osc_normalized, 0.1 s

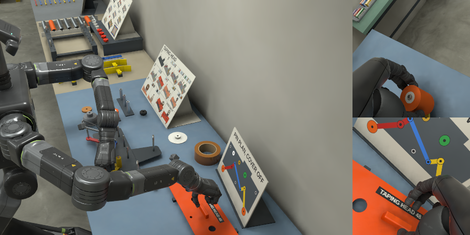R 579 -440 73, 0 0 -100, 100 0 0, 38, tips 15 20 124, 24 73 125, 6 73 125, -10 40 66, -21 39 60. L 272 -155 69, -2 1 -100, 42 91 0, 32, tips 15 -22 124, 24 -70 125, 6 -69 125, -10 -43 56, -22 -41 51. Base. Camera 128 -1243 1063, 32 76 -56, 92 -38 1

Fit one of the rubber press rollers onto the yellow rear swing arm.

[0.000, 0.000, 0.000, 0.000, 0.000, 0.000, 0.19, 0.000, 0.000, 0.000, 0.000, 0.000, 0.000, 0.000, 0.000, 0.000, 0.000, 0.000, 0.000, 0.000, 0.000, 0.000, 0.000, 0.000, 0.000, 0.000, 0.000, 0.000, 0.62, -0.002, 0.050, 0.012, 0.003, -0.022, 0.005, 0.000, -0.022, 0.008, 0.000, 0.000, 0.000, 0.000, 0.000, 0.000, 0.000, 0.000, 0.000]
